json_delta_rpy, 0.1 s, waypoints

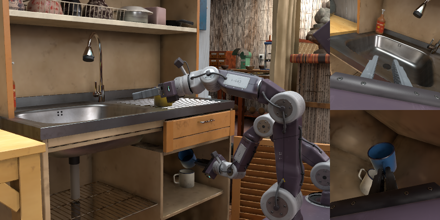R 677 -193 148, 97 -24 -9, -11 -71 69, 8. L 530 338 525, 88 41 -24, 42 -91 0, 38. Camera -413 1211 651, 68 -72 -14, -73 -68 1

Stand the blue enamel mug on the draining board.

{"right": {"position": {"x": -17.7, "y": 0.9, "z": 3.6}, "rotation": {"roll": 5.7, "pitch": 1.4, "yaw": -2.4}, "grip": 0.00}, "left": {"position": {"x": 0.0, "y": -0.1, "z": 0.3}, "rotation": {"roll": -0.1, "pitch": 0.1, "yaw": -0.8}}}
